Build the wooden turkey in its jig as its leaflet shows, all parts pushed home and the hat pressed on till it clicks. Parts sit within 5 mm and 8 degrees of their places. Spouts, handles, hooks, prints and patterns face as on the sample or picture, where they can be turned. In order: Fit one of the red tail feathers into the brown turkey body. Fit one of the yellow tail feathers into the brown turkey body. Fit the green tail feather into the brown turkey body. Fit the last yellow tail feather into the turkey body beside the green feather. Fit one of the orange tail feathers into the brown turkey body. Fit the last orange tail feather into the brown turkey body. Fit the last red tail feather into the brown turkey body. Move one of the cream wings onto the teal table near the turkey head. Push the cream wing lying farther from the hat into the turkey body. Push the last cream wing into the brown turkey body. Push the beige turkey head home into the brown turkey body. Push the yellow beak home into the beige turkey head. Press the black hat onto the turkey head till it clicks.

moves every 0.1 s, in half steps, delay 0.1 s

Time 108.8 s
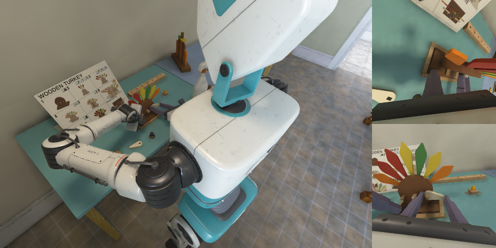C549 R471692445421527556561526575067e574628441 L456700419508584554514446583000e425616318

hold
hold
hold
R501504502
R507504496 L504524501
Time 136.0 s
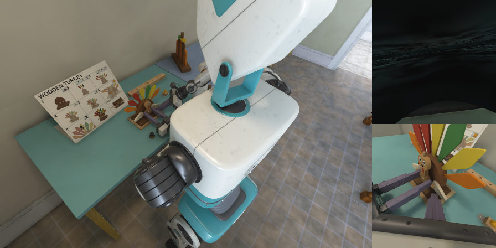C549 R473699443427568494491499600000e576600447 L462690433423501564436500423041e481666326

hold
L497502503
L498502501
L502502499
L508502494e500500500
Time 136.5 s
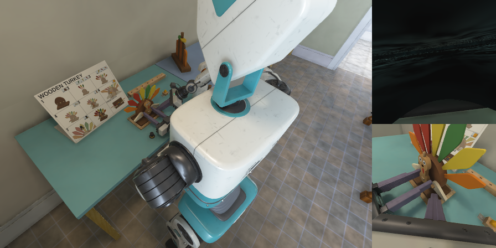C549 R473699443427568494491499600000e576600447 L462690432423500564436500423047e481666326

L511502490e499500498
L508502492
L503504495
hold
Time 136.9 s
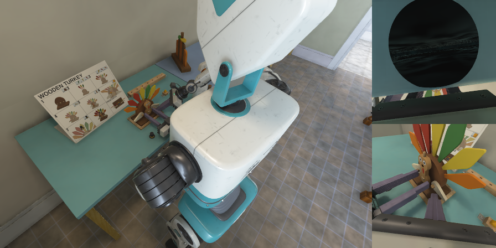C549 R473699443427568494491499600000e576600447 L464689431423500564436500423047e481666326

hold
L499502502500500500472
hold
hold
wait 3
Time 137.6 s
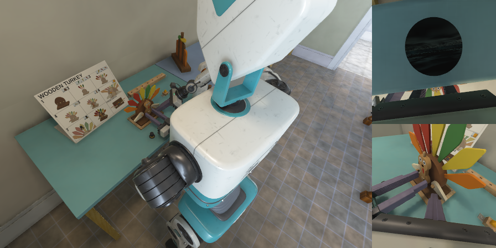C549 R473699443427568494491499600000e576600447 L465689430423500564436500423026e481666325

hold
L497502505
L494502507
L489502510
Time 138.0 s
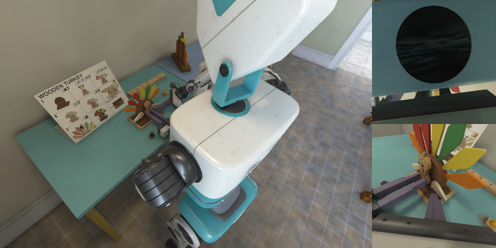C549 R473699443427568494491499600000e576600447 L464689431423500564436500423019e481666325

R512534495 L484502512
R512534495 L477502517
R512536495 L475502518
L475500516
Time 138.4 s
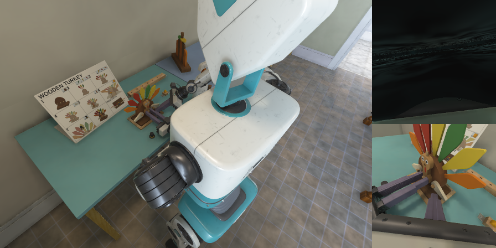C549 R473699442427568494491499600000e576600447 L463689432423500564436500423019e481666326

L473500518
R511536497
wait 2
R511530499 L483500510
R511522499 L493500502500500500500
R516506496 L510498486502508499500e481508478
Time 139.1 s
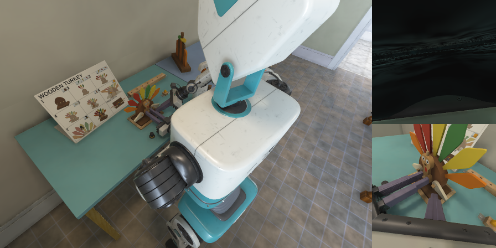C549 R474699442427568494491499600000e576600447 L463689432423500564436500423019e481666326

R522488495 L526496474505516497500e465512460
R529470508498502493500 L528492472507532496500e438510438
R538456522496506491537 L520488480510548494480e408496426
R537458549494514484500 L508488484507556496500e388476423
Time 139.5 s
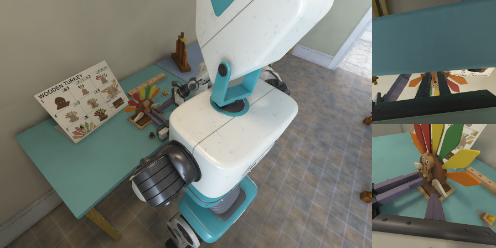C549 R478696443430571494492501600000e578594447 L467688428432500574427504432019e473668318

R530466576496520476500e518466496 L503488482505560497500e383458428
R518474598500526469500e493478496 L497492481498560499500e383440432
R508480612503534464500e470492496 L493494480491560504500e392426440
R502488610503542466500e451506497 L491498479482558506500e404414450
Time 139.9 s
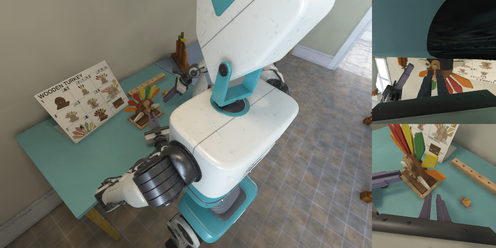C549 R485688459443582501507503600026e582587447 L468686423470499595405508470002e448660301

R502498604500548469500e441520497 L490502477475554508500e418410460
R499504591497550472500e436534493 L488506476470550511500e431410470
R498514572493552478500e430542490 L483510477464546511500
R497522549491544485500 L478514480457540514500
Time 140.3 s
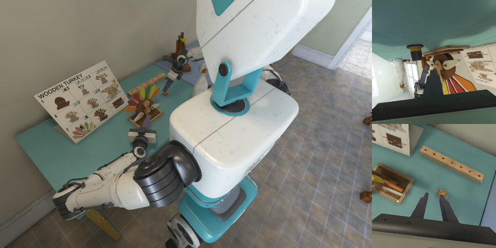C549 R485686481467593516540499592037e570591446 L466686418510516598401501510000e430641292

R496524530492534492500 L478516480455534515500
R498518516495520497500 L481516487457526514500
R498514506498508499500 L479518492462516513500
R499510502500504500500 L480520499466512512500
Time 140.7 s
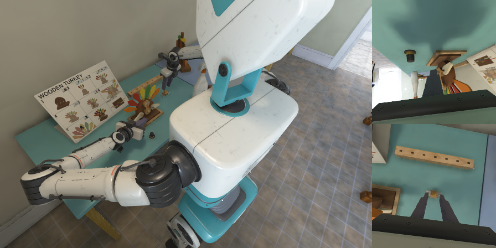C549 R484690489479596517562500578037e559598443 L462689414529544585406499533000e420618297

L477526508468508512500
L479530517472506511500
L487530526483502508500
L496532524493500504500
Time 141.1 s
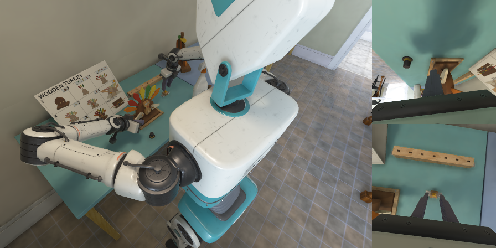C549 R484691489480596517564500577037e559599443 L456695415531568566409501542000e421601314

L501530513
L501524504
L502524499
R501504502 L502530499
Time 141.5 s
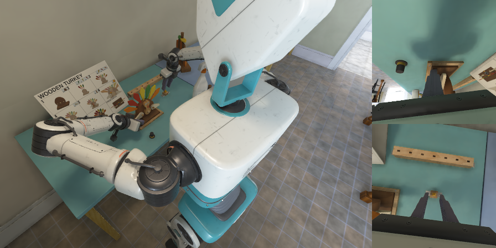C549 R484691489479596517564500577037e559599443 L456699419530570565409500542000e423604319

L503534495
R498502501
hold
L504536486
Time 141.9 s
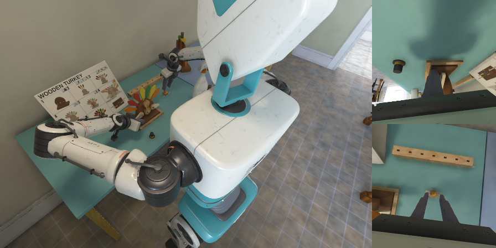C549 R485691489479596517564500577037e559599443 L456699420529569566409499541000e423606318

hold
hold
R497508503
R495514505
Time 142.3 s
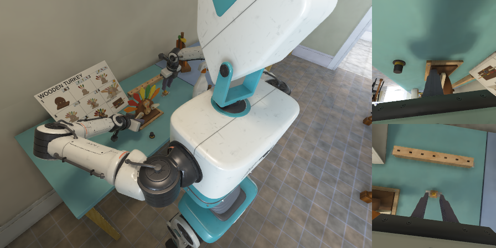C549 R484691489479596517564500577037e559599443 L456699420529568567409499541000e423606318

R495522505
R492528506
R492530506
R492528506
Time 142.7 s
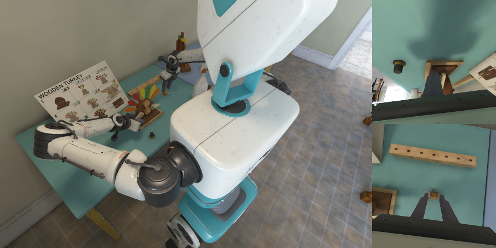C549 R484695490479596517564500577037e557602442 L456699420529568567409499541000e423606318

R494522507
R495516505500500500463
R497510503
hold
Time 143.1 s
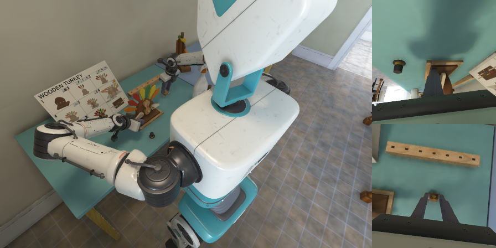C549 R483699490479596517564500577037e554606441 L456699420529568567409499541000e423606318

hold
hold
hold
R498500501
R498492501
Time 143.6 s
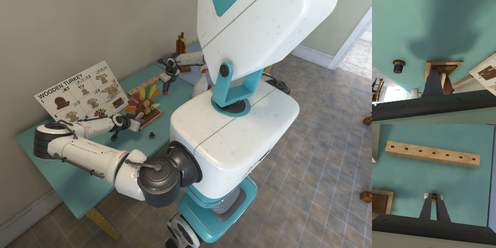C549 R483700490479596517564500577013e554606441 L456699420529568567409499541000e423606318

R500480500500498500500
R500454494498494506500
R500428485495488511500
R499412471494480523500
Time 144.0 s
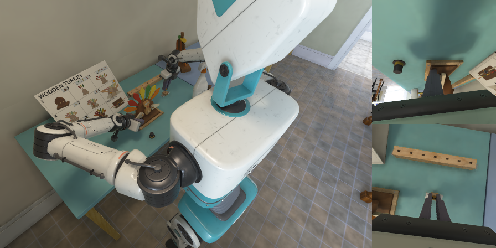C549 R483692489476596516562502579013e558602443 L456699420529568567409499541000e423606318

R500406454495474534500
R501410442497470543500
R497420433500466548500
R497436425506468549500
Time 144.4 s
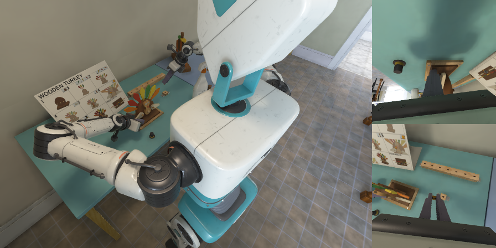C549 R483671478448585507542518589013e581593447 L456699420529568567409499541000e423606318

R496450420509472552500
R493464416512476555500e596536482
R493476416516480556500
R492492421517488552500
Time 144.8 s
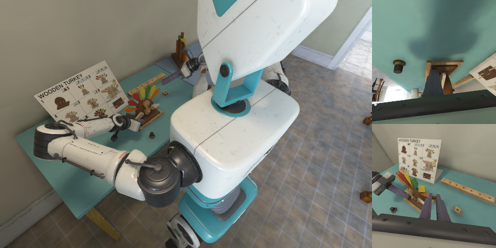C549 R483661462422562501518521596013e605597445 L456699420529568567409499541000e423606318

R491502431516496548500
R487508430516504548500
R485514432518512548500
R482522435517520546500
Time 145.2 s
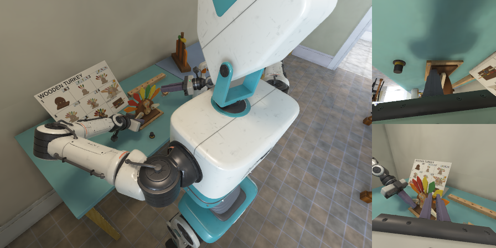C549 R481660444403524506508510599013e614610441 L456699420529568567409499541000e423606318

R482528444515528543500
R479534453517536539500
R477540463516544533500
R474542473514550526500
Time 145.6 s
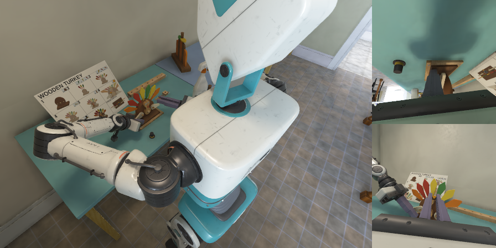C549 R478666432403495525525504597013e602630439 L456699420529568567409499541000e423606318

R470546480513550520500
R468542489511544513500
R469532498507532506500
R474520506503518503500
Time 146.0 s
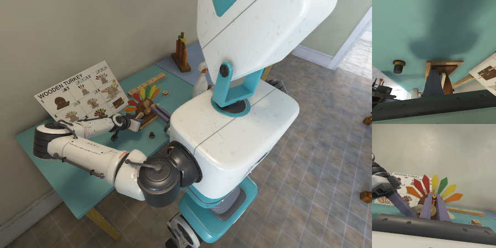C549 R471675427422474557559500581013e581655424 L456699420529568567409499541000e423606318

R481510509
R490506508
R495502505499500498500
hold
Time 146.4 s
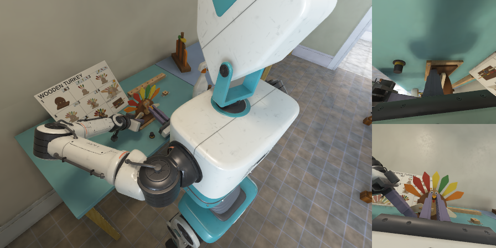C549 R468677428426473561564500577013e575658419 L456699420529568567409499541000e423606318

hold
hold
R497502505
R492502508
R489502512
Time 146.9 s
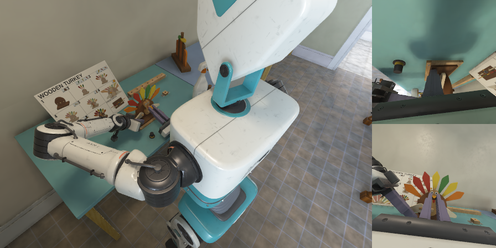C549 R468677428426474561564500577013e575658419 L456699420529568567409499541000e423606318

R486502513
R482502514 L504542486
R479502517 L506548485
R470500527498500499500 L506556485
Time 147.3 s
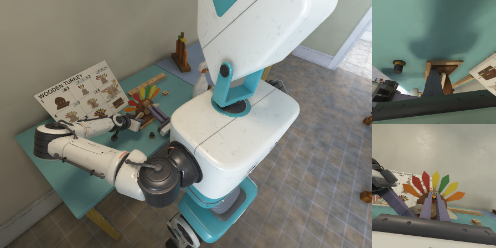C549 R466677430426473561564500577013e574658419 L456699420529568567409499541000e423606318

R467500533e477488508 L505562483
R469500531 L503564480
R474500526
R474500528
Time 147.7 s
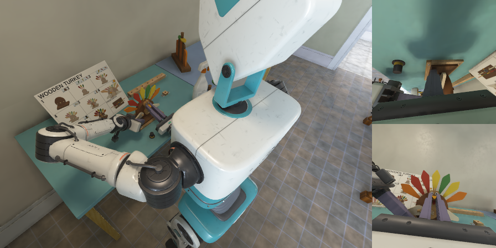C549 R464677432426473561564500577013e571657419 L456699420529567569409497541000e423608317

hold
hold
R479500524
R483500518
R489502512 L506564479
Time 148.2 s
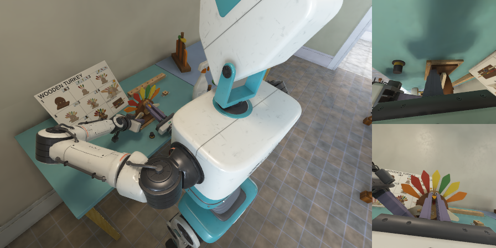C549 R463677432426473561564500577013e571657419 L456699420529567569409497541000e423608317

R494502507500500500510
R497502505500500500509
L508564479
R496502507
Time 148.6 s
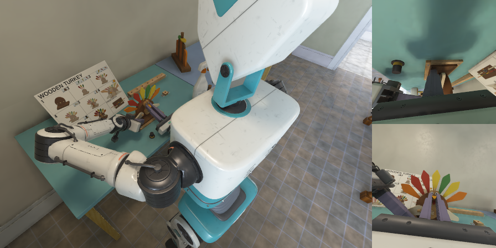C549 R464677432426474561564500577013e572657420 L456699421529566569409498541000e423608317

hold
hold
R497504505
R501504502
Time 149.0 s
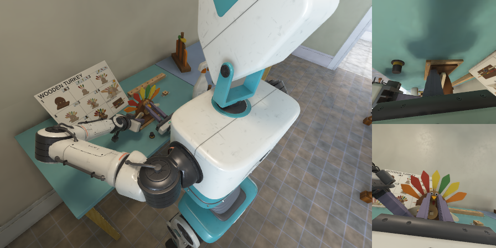C549 R464676432426473561564500577022e572657420 L456699421529566569409498541000e423608317

R507504496 L506564477
R519506484499500498500
R524506479495500495500
R518508486488500484500
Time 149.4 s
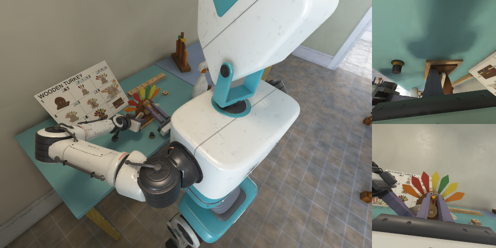C549 R467676429425475562564500577022e574657420 L456699421529566569409498541000e423608317

R508508494479500476500 L506564477
R499508498479500476500
R496508501483500479478
hold
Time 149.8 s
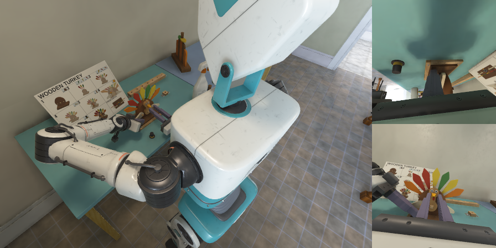C549 R469677427423495564564500577022e580656423 L456699421529566569409498541000e423608317

R497506503497500497500
hold
hold
hold
